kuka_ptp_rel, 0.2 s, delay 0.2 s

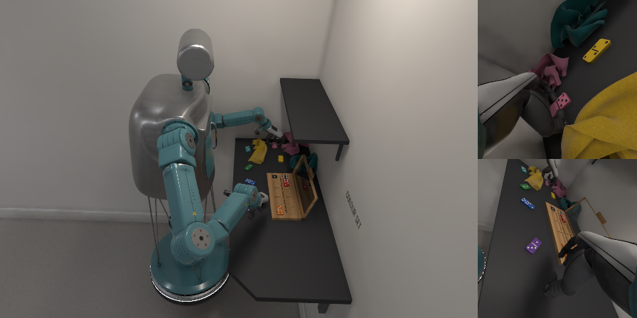R joints 34 65 -61 134 40 -49 19, 342 -176 58, 0 0 -100, 65 76 0, 23, tips 17 21 107, 17 73 108, 6 44 74. L joints 4 26 8 104 24 -65 -5, 458 392 -3, 1 10 -99, -100 5 0, 11, tips 18 -28 107, 18 -64 108, 6 -44 66. Torso joints 309. Base. Camera 262 -981 961, 0 79 -61, 100 2 3

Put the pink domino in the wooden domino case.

L: PTP_REL {A1 0.11, A2 0.21, A3 0.14, A4 1.79, A5 -0.04, A6 -1.81, A7 0.72}
L: GRIP(0.0)
